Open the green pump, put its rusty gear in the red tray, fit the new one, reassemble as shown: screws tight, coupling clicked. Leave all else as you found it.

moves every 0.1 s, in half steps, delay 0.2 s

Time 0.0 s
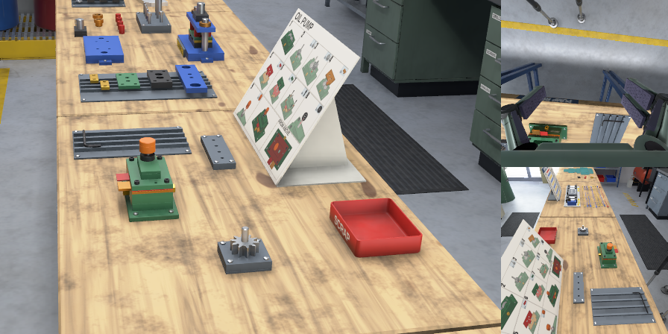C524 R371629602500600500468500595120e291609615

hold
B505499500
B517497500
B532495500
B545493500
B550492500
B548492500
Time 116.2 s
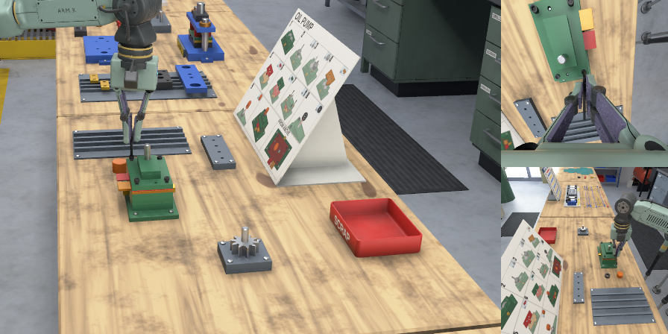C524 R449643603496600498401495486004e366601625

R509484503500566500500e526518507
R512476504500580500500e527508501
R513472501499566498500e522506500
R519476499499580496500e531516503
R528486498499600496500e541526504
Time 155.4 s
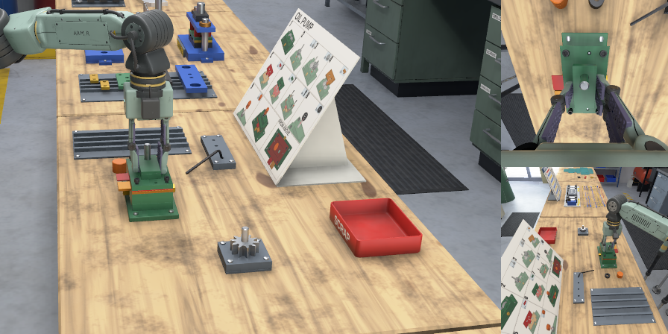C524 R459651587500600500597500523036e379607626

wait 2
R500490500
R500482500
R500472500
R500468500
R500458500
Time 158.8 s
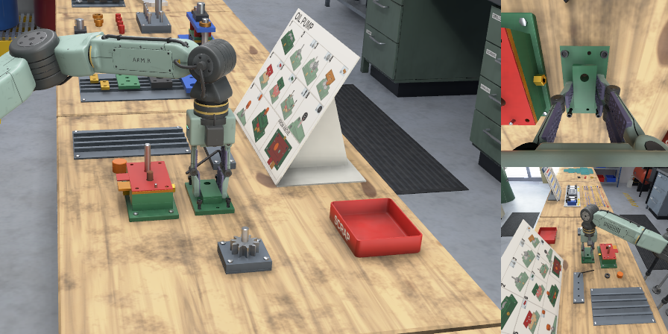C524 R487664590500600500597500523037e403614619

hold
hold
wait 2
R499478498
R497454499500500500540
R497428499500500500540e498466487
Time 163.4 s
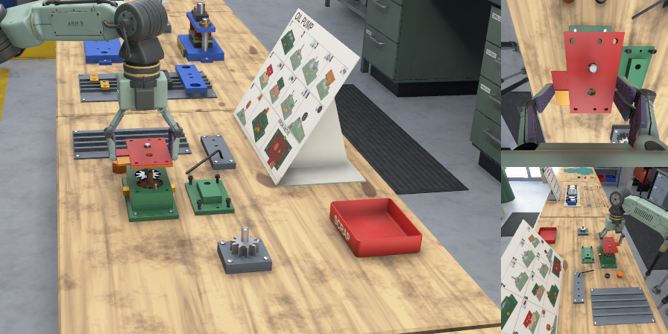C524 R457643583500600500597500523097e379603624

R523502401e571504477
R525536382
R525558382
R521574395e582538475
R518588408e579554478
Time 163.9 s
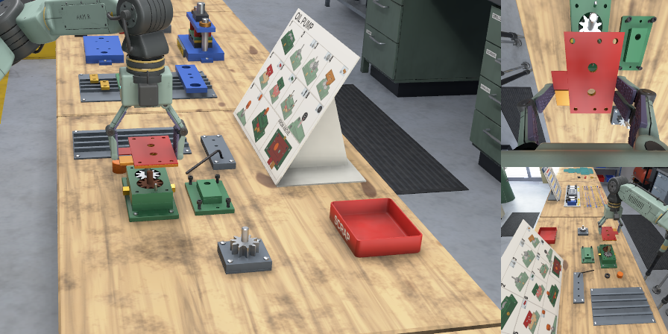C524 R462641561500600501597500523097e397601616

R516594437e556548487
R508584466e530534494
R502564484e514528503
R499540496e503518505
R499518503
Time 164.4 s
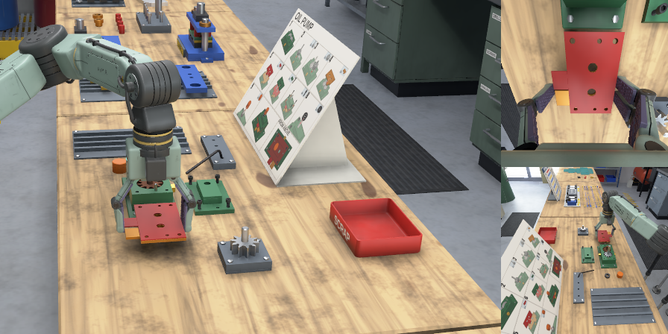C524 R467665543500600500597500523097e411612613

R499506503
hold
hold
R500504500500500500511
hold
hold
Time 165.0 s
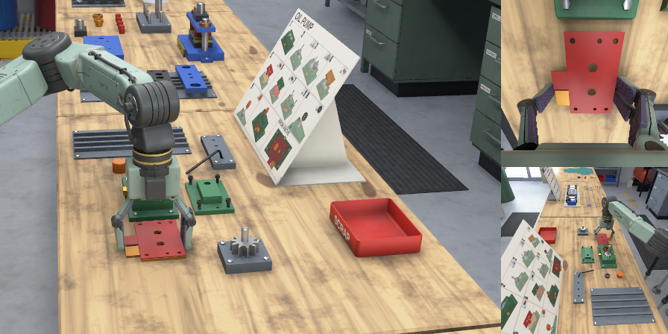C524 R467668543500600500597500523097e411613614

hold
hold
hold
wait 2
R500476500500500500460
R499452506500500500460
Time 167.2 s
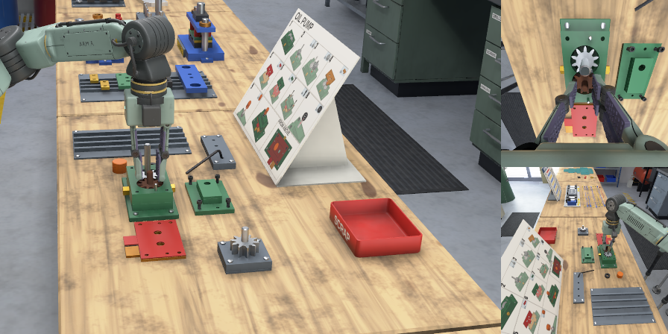C524 R460654582500600500597500523026e385615627

hold
hold
hold
hold
hold
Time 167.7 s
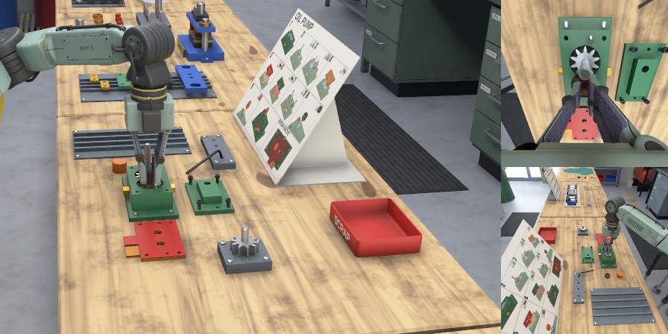C524 R460655582500600500597500523010e385616628

hold
hold
hold
R500486500
R500472500
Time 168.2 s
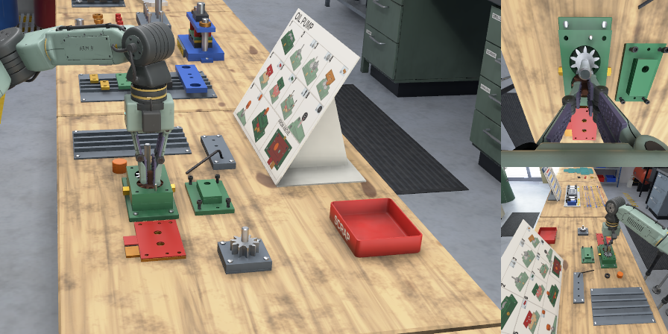C524 R460655582500600500597500523010e385616628

R500462500
R500456500
R500448500
R503442498e503468486
R517446496501500494500e506468484
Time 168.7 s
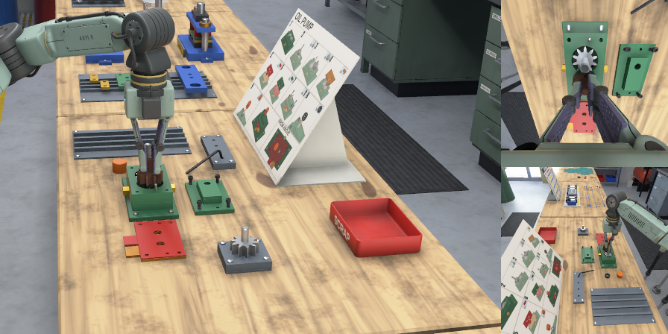C524 R460648582500600500597500523010e386613627

R538452492501500487500e518476483
R576472481501500483500e542486477
R611490472501500480500e564492467
R628502468503500479500e574498460
R629504467502500477500e573504458
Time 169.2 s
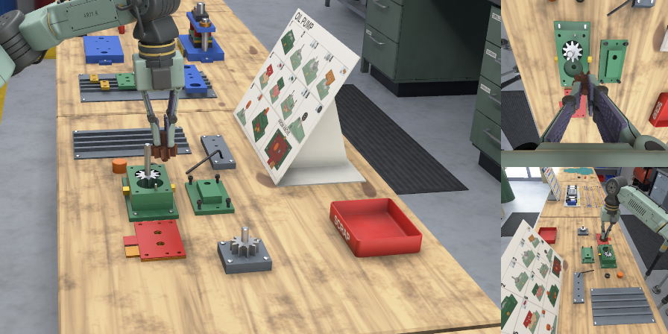C524 R473635580509600500597491523010e396606620

R629508467502500474500e570510458
R632510467502500474500e568512455
R632512467501500476500e567512448
R628512468501500476500e561514447
R628514468502500474500e563522443
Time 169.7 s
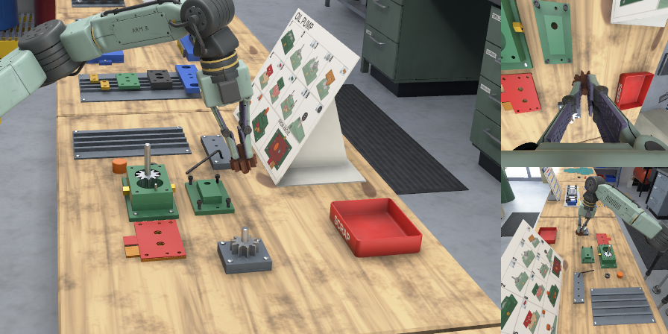C524 R508637571528596502593472523010e416608607

R630518469502500474500e563524436
R630520469502500474500e562524430
R620520471502500474500e554526433
R593520477502500474500e535522455
R564518484502500477500
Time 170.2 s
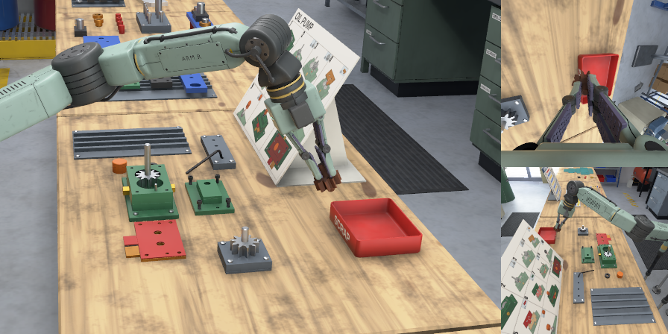C524 R540641564546589503587455522010e431613592

R533510492502500484500
R511506498
hold
hold
hold
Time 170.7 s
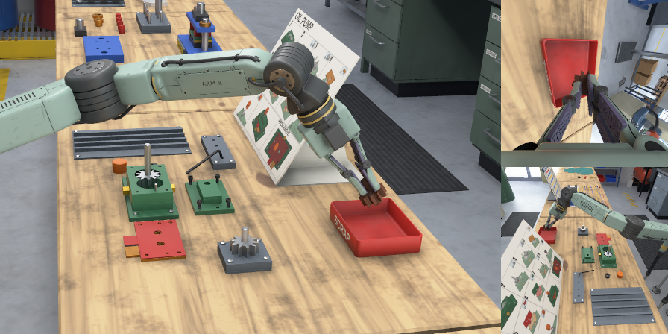C524 R556645560558581505579442521010e437617585

hold
R502518499
R502538499499500498500
R502550499
R500548500
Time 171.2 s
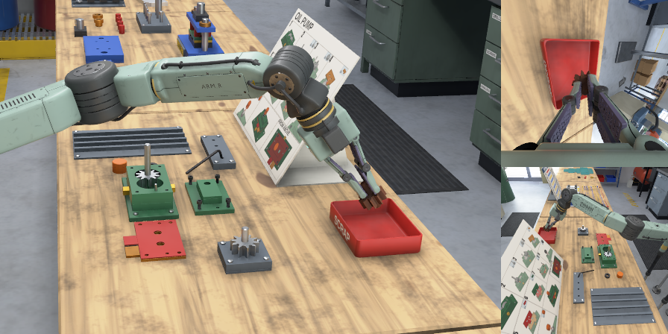C524 R556649560559581505579442521010e436619587

R499536498
R500526500
R500514500
R498508501
hold
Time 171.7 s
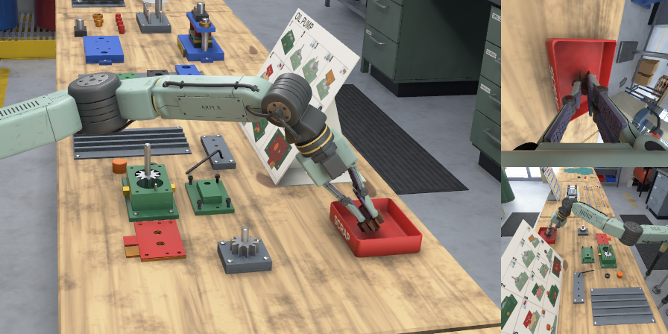C524 R556658560559581504578442521010e436624589

hold
hold
R500502500501500502514
hold
hold
hold
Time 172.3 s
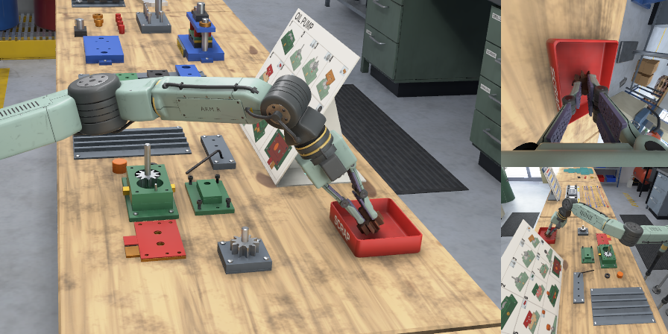C524 R556659560559581505579442521013e436624589

hold
hold
hold
hold
R489478498
R473454496498500501503e486470514
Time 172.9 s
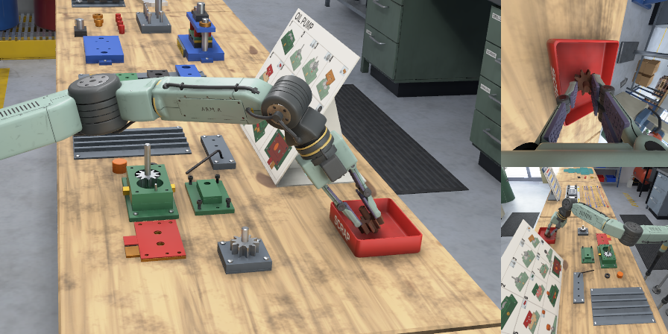C524 R556659560558581505579442521024e436624589

R448434487499500510500e482452509
R426428475500500522500e484448498
R406440457498500533500e489452488
R394458446497500538500e495458482
R387470438499500542500e497462478
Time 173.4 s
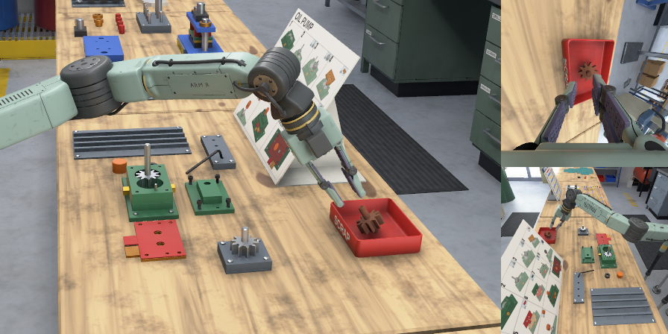C524 R545646557552585504583448522027e433616591

R389478437499500542500e502472474
R386486434497500543500e505480475
R395498440497500543500e508490476
R425516456497500535500
R458530473499500527500
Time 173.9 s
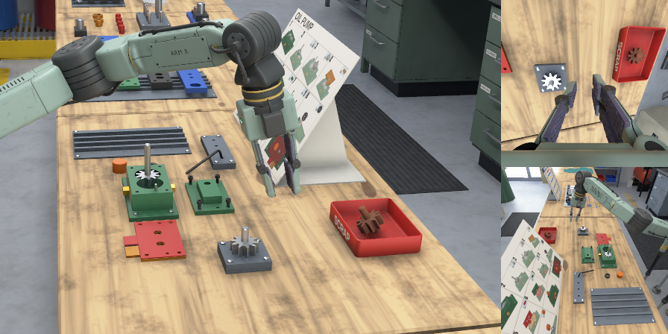C524 R513638539516599502596484523027e432606585

R483528489498500516500
R495514496
R498504501
hold
R500502500
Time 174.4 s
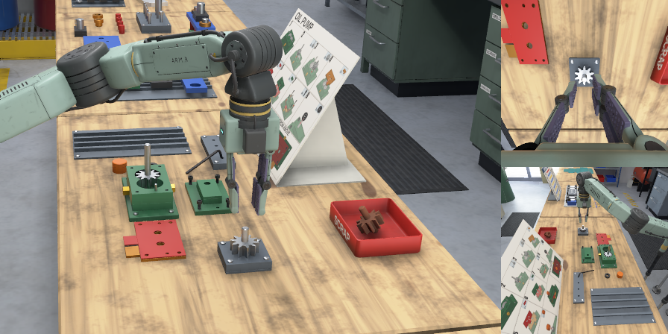C524 R505643534501600500597499523027e434609584

R500502500
hold
hold
R502526499
R501552497
R502560499e501526516
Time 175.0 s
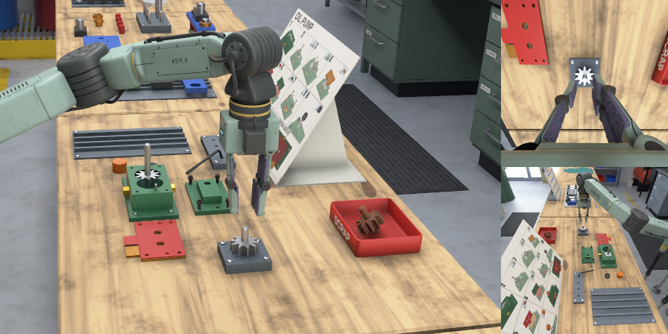C524 R505644534500600500597500523027e435611585

R500550500e502516511
R498530501
R500512500
hold
hold
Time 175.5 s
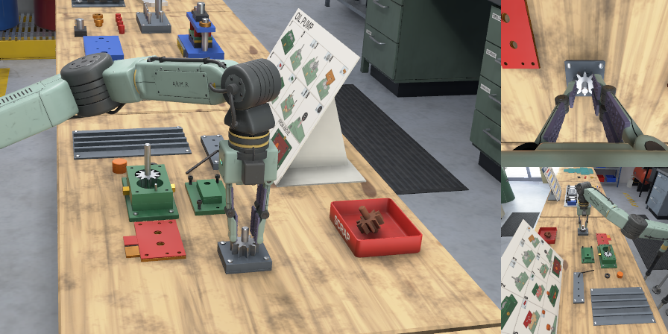C524 R505656534500600500597500523027e435615587

R500500500500500500473
hold
hold
hold
hold
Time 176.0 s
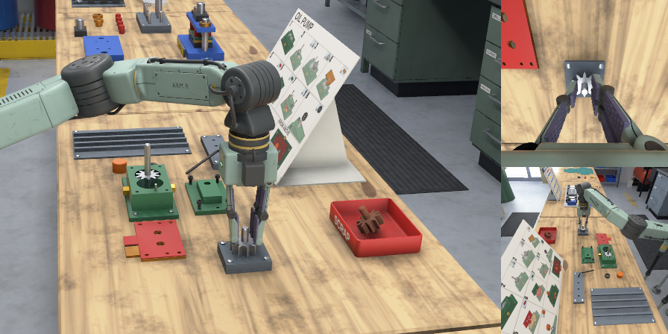C524 R505657534500600500597500523020e435615587

hold
hold
hold
hold
hold
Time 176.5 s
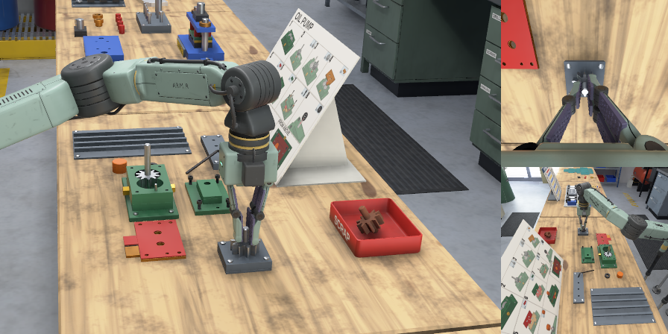C524 R505657534500600500597500523010e435615587

R500488500
R498474501
R497464502500498500500
R491462511500494500500
R468456535500490500500
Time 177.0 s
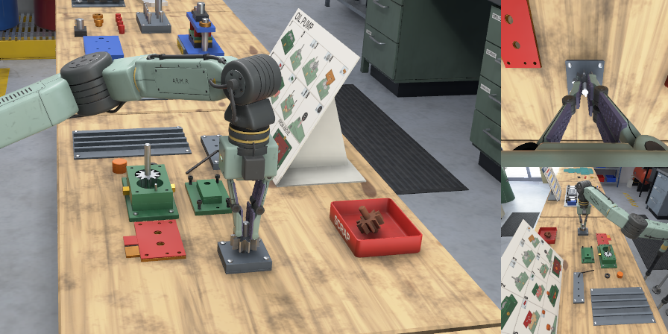C524 R505652534500600500597500524010e435614587

R444454564500488500500e452472561
R429456581500486500500e434474578
R418460590501486502500e424480581
R416468594499486503500e418486579
R416472594499486503500e413490575
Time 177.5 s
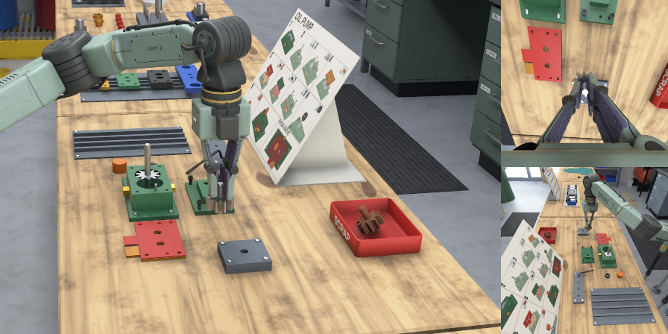C524 R491642549501600500594499534010e424608598

R413474596499484503500e408496571
R414482595499486503500e407502562
R418500593501486502500e405512559
R428518579501486502500e412518549
R456538546e435504529
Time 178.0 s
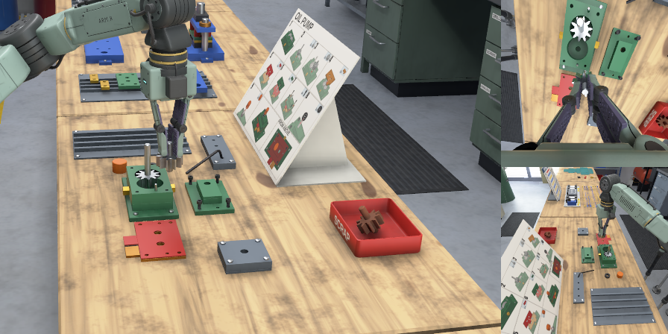C524 R466636576501600500588499547010e394608621

R485548517e464496512
R499534503e488498503
R500516500e497502502
R500502500
hold
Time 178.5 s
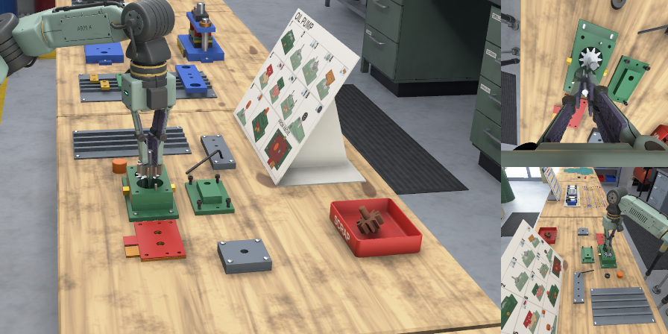C524 R460645582500600500587500550010e385609625

hold
R500500500500504500500
R498502501500510500500
R498506501500512500500
R498508501
R500508500
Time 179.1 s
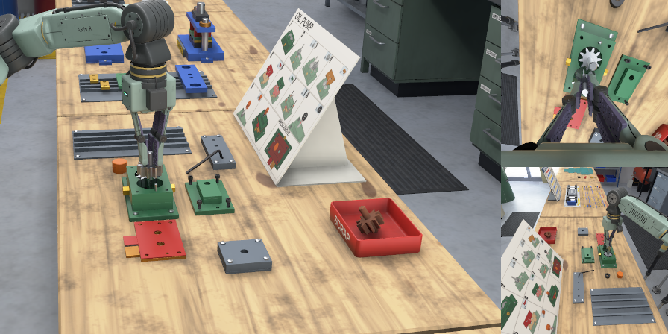C524 R460645582500600500588500547010e385609626

R500510500
R500510500
R500510500
R500510500
R500510500
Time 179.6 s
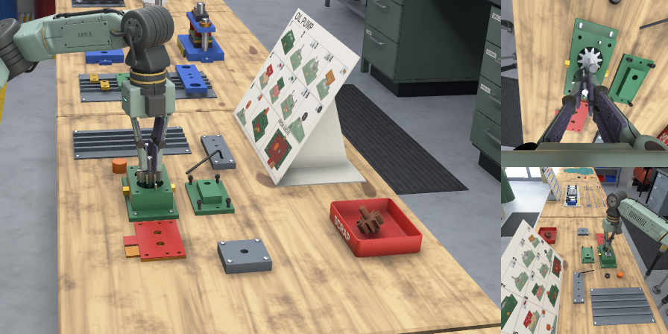C524 R460648582500600500590500545010e385611626

R500508500
R500508500
R500510500
R500510500e496498501
R500510500
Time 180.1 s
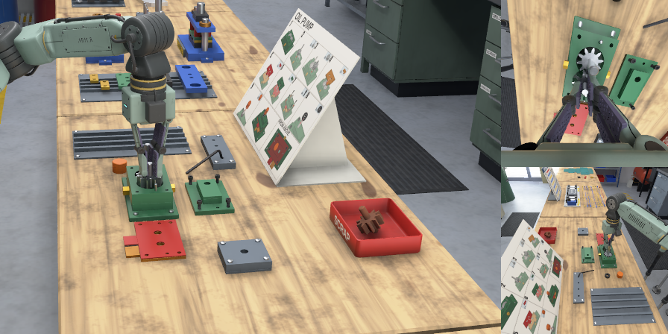C524 R460651582500600500590500545010e385613627

R498510501
R500510500
R500510500
R500506500
R500502500
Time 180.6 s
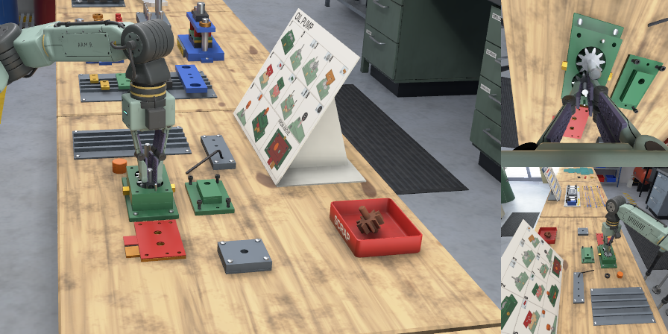C524 R460654582500600500589500545010e384614627

hold
hold
R500502500500500500516
hold
hold
hold
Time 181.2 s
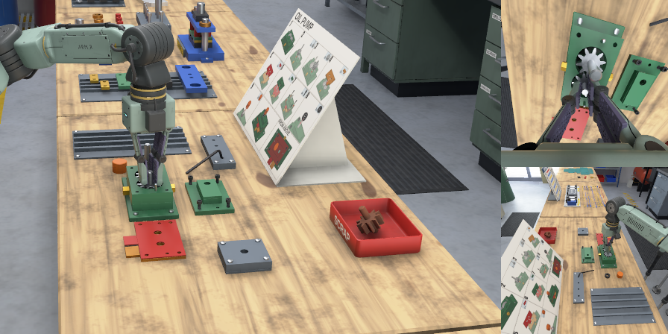C524 R460655582500600500589500545013e384614627

hold
hold
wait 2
R500474500
R500446500500500500540
R499422498500502500540e506462484
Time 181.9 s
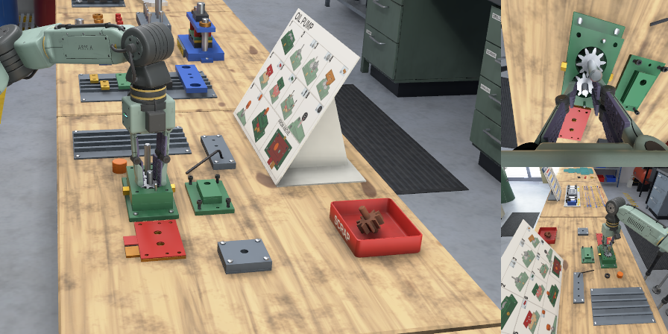C524 R460653582500600500589500545026e384614627

R502412492500502500540e507452478
R504442471500504500540e519464478
R506480448501508502540e530482480
R509508438500508500540e537494483
R510518436500508500540e535498484
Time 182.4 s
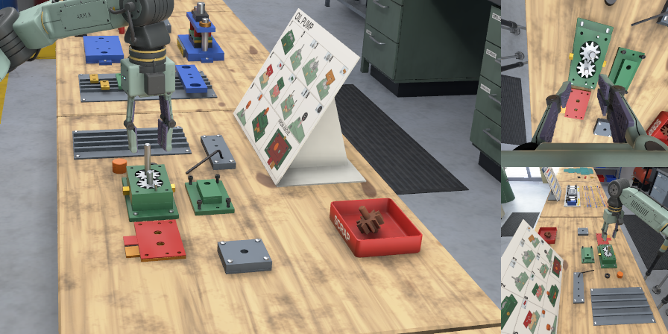C524 R461637578500600500591500542051e387605623

R508522437500508500540e537500483
R511526437500508500535e537502483
R511528437498508501500e538504482
R509528438498508501500e537504480
R509528441499508498500e534506482
